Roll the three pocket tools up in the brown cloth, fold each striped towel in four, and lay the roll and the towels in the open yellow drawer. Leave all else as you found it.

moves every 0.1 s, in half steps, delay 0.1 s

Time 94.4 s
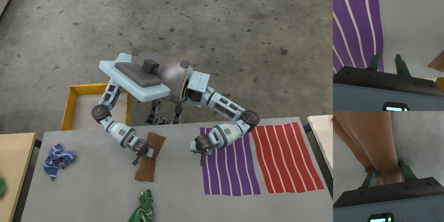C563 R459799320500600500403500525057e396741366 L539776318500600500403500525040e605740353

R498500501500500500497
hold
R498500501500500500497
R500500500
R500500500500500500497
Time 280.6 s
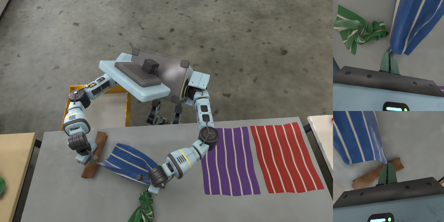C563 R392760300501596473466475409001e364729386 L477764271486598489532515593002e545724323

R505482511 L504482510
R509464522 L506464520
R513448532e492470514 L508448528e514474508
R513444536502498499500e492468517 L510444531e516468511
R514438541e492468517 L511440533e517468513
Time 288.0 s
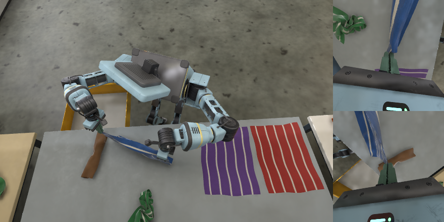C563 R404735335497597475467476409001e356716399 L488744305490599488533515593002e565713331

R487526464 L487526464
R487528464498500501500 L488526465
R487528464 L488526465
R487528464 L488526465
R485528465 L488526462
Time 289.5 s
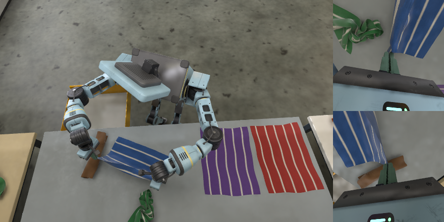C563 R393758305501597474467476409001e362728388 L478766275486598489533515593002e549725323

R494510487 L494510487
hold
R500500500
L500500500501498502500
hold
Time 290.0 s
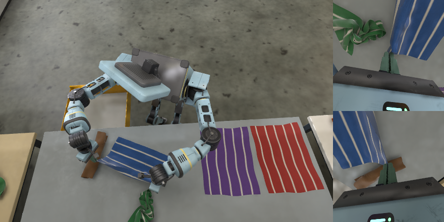C563 R392760303501596473467475409001e363729387 L477767273486598489532515593002e548726323

hold
hold
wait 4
R507506515 L505508508502500499500
R512514530 L510516520
R517520542 L513522528503500498500
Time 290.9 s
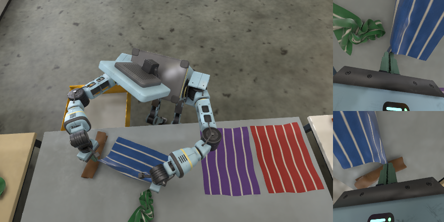C563 R394761306501596473467475409001e360730389 L478769275486598490532514594002e550727323

R519522545e472506527 L514524529
R518522543501500497500 L514526529504500500500
R517524542 L513526528504500500500e524504504
R517528539502500496500 L511524529504500500500
R514532538502498496500 L511522529504500500500
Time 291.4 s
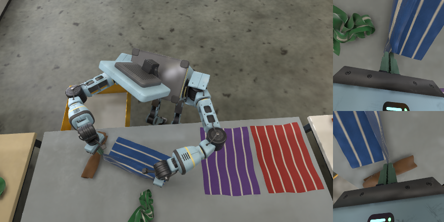C563 R398768318503596473466476409001e354733395 L482776283487599493532511594002e556729324

R515532535502498496500 L511522529504500500500
R514534534502500496500 L513524528505500497500
R514534534504500495500 L514524529505500497500
R512534535504498495500 L512524530
R513534536502498496500 L511524529503500498500
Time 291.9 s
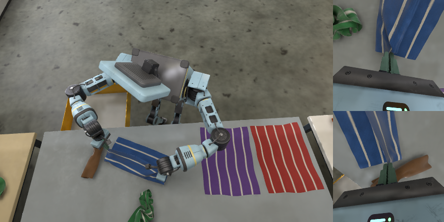C563 R402777327507597476466479408001e350738401 L485782291488599496533507594002e562732325

R515534535502500496500 L511526529505500497500
R515536535504500495500e488510519 L512526530505500497500
R513536536504498495500 L512528530504500495500
R513536536501498494500 L512528530504500495500
R513536536501498494500 L513528528504500495500
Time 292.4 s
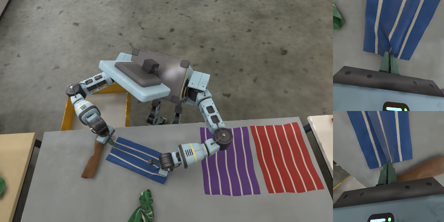C563 R406786337511597478466483408001e346742406 L488789299492600500533503594002e565734325

R513532532504500495500 L511526526504500495500
R512530530504500495500 L509524525503500493500e503502501
R510526527502498496500 L508522524500500493500e500498500
R508524524503498498500 L507518522499500494500
R507520519504500500500 L507516519499500494500
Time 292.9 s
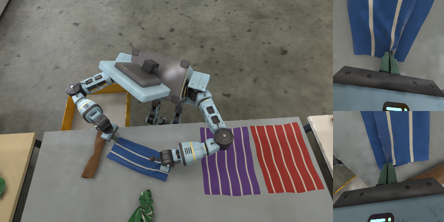C563 R408794345515597480466486407001e344747410 L491796305497600501533500594002e566735326

R507516515504500500500 L507514515499500494500
R504510510 L504510510
hold
hold
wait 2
R500500500500500500510 L500500500500500500510
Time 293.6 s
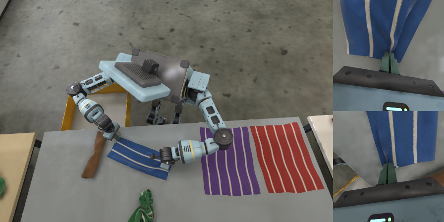C563 R409796347515597482466488407001e344748411 L492798307500600500533500594002e566736326

R500500500501500502500 L501500502500500500512
R501500502502500503500
R502500503500500504506 L500500504500500500508
R502500503 L501500506
R500500504501500502506 L503500508500500500507
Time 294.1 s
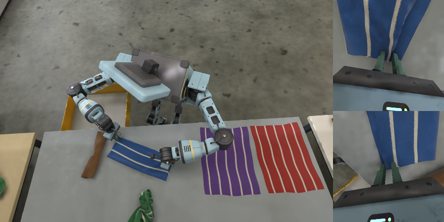C563 R409796347512598482466488407017e345747410 L492798308500600500533500594022e567736326

R501500506502500503500 L503500508
R503500505502500503500 L503500508
R504500507502500503500 L505500511
R505500511502500503500 L505500516
R507500515500500504500 L507500522
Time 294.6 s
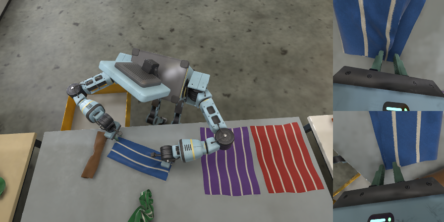C563 R410796349510598484466488407023e345747409 L493798311500600500533500594029e568736326

R508502516500500504500 L509500525
R506502517502500503500 L509500525
R503500517502500503500 L508498521
R501492513 L506492517
R500484512e499484503 L504484514500500500503
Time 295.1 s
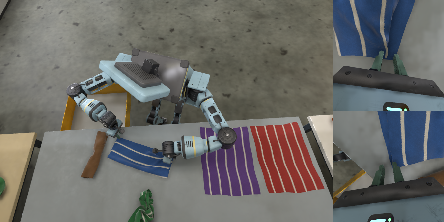C563 R411797354506599485466488407023e345746409 L495798317500600500533500594029e571736328

R497474511e499486506 L502474511e505482504
R494466513e496482509 L503466508e503478505
R491464513e494476513 L502468503502488499500
R490466511e494482513 L499474498502476499500
R486466509 L496476490500468500500
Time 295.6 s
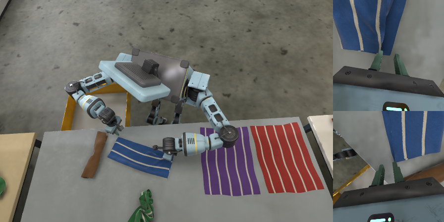C563 R410789357506599485466488407023e344741412 L496790319500600500528500596032e572731328

R481468512502500499500 L493478485500462500503
R477466512 L493478481500460500500
R474464511 L491478478500462500500
R471466511 L489480474500462500500
R470468512502500499500 L489482471500462500500
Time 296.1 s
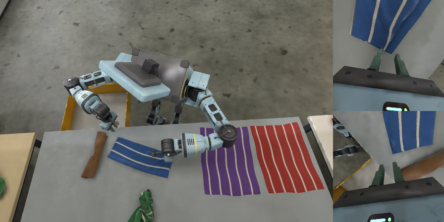C563 R404780360506599486466488407023e341738418 L494784314500600500493500600035e569729328

R468468513 L490484473500462500500
R465470512 L490486473497460499500e483488496
R465472512 L489488474497460499503e483488496
R465474512 L488492477500462500500e483490496
R465476512 L490496480500462500500e486494497
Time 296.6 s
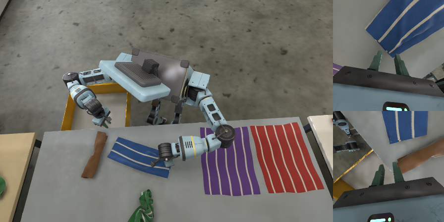C563 R395771363506599486466489406023e339736427 L491780307500600500457500590038e565726327

R464476513502500499500 L492498484500462500500e489496497
R460476516 L491498486500462500500e489496497
R454478517 L491498486500462500500e489496497
R451480519 L493500488499462498500e486496497
R448480519 L493500488497462499500e492498498
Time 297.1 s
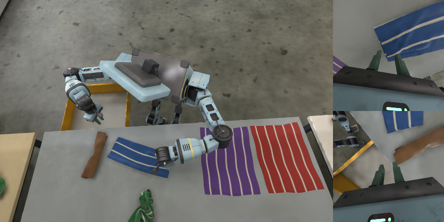C563 R384765367507599487466490406023e337735436 L488780303500600500428500569038e562725326

R451482519 L492500491498462501500e492498498
R456486516 L493500493500462500500e492498498
R467490511 L496500493500462500500e493492500
R478494507 L497500495500464500500
R490496504 L499500498500476500500
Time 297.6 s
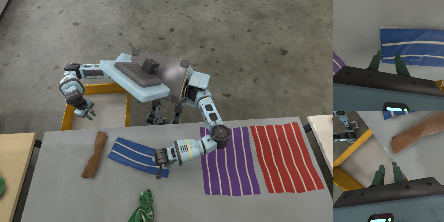C563 R373761371507599487466490406023e337736444 L487780301500600500408500540038e560724325

hold
R500500500
hold
L500504500
L498524501
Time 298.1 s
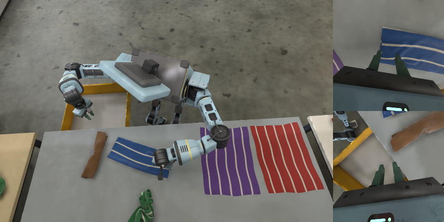C563 R372761371507599487466490406023e337736444 L486780301500600500406500533038e560724325

L495548503500500500503
L494566506
L494570506
L498554504
L500532500
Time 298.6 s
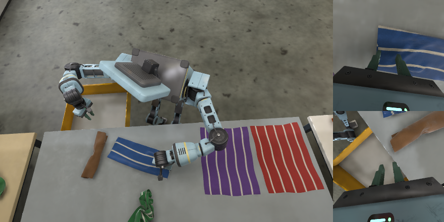C563 R372761371507599487466490406023e337736444 L485795302500600500406500533041e559732324

L500520500
L500516500e497498499
L500512500e497500499
L499508498e500500500
Le500500500
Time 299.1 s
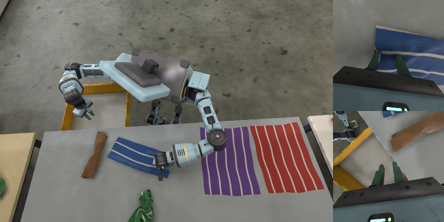C563 R372761371507599487466490406023e337736444 L485799302500600500406500533041e558733324

hold
hold
L500502500500502500497
hold
L500504500500500500500
hold
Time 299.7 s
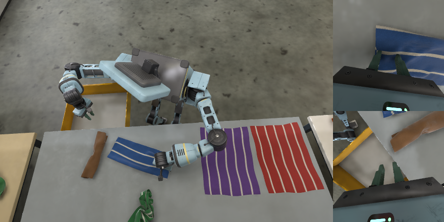C563 R372761371507599487466490406023e337736444 L485799301500600500406500533038e558732324

hold
L500504500500500500494
hold
L498504501500500500495
hold
L497504502501500502495
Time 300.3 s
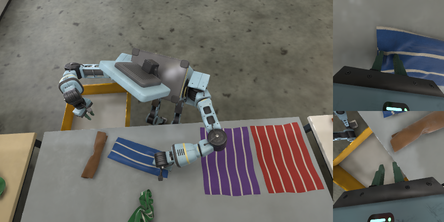C563 R372761371507599487466490406023e337736444 L485799302500600499406500533028e558732324

L497504502
L497504502502500499494
L495504503
L494504501500500500496
L494504501
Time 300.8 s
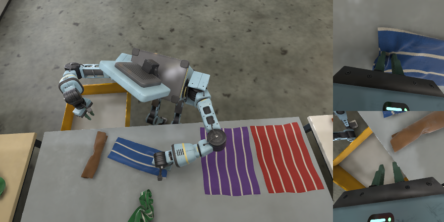C563 R372761371507599487466490406023e337736444 L484799302500600500406500533014e557732323

L495504503501500502495
L495504503
L497504502500500500497
L497504502
L497504502500502500505
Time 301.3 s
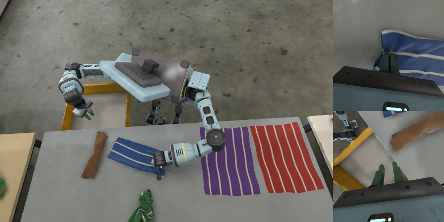C563 R372761371507599487466490406023e337736444 L483799302500600499406500533003e556732323

hold
hold
L500504500502500499495
hold
hold
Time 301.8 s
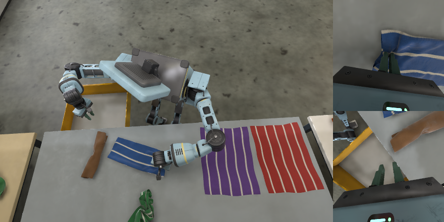C563 R372761371507599487466490406023e337736444 L482799302500600500406500533002e556732323

L499504503
hold
hold
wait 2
L497492502501500502500
L494482501
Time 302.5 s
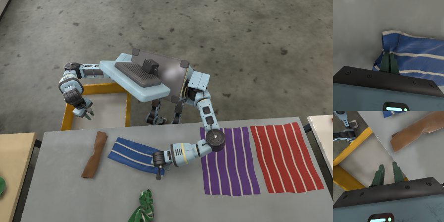C563 R372761371507599487466490406023e337736444 L482799302500600500406500533002e556732323

L492470503501500502500
L490466504502500503500
L490466504
L492474503501500502500
L494484501
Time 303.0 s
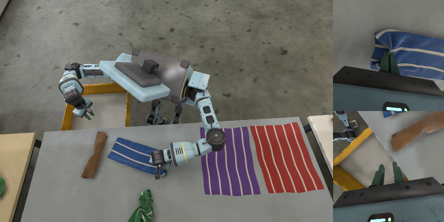C563 R372761371507599487466490406023e337736444 L480791303498600501406498533002e555730323

hold
hold
hold
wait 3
L503502505507500496500
L505502508515500490500
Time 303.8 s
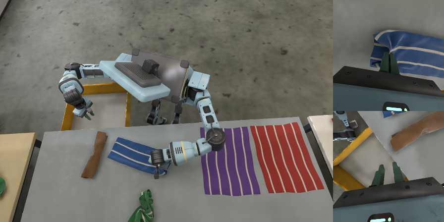C563 R372761371507599487466490406023e337736444 L480790304499600503406498533002e555729323

L507502512518500487500
L509504514519500486500
L509506514519500486500
L507506512515500486500
L506508506506500491500
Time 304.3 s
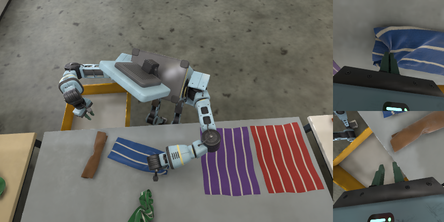C563 R372761371507599487466490406023e337736444 L482791307511598519406504533002e548731322

L503512501499500494500e493496500
L502516496493500497500e498494501
L501516494490502499500
L501516494490502499500
L501514494490500499510
